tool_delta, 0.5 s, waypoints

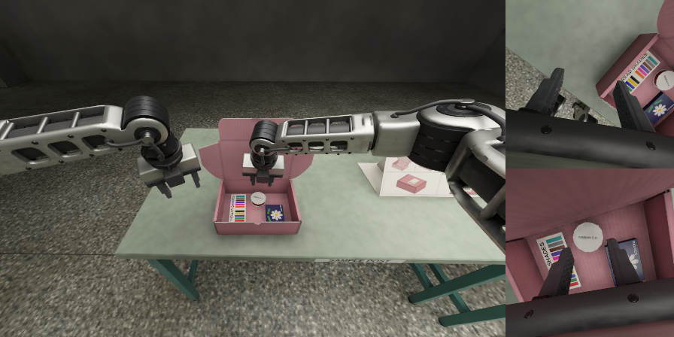R 29 412 379, 0 96 27, 100 1 -6, 42. L -179 339 292, -6 98 19, 89 -3 45, 61. Base. Head 0 43. Camera 528, 0 68 73, 100 0 0

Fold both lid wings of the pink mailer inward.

R501586413487485581488 L542542468511487432469 B500500500 E500499
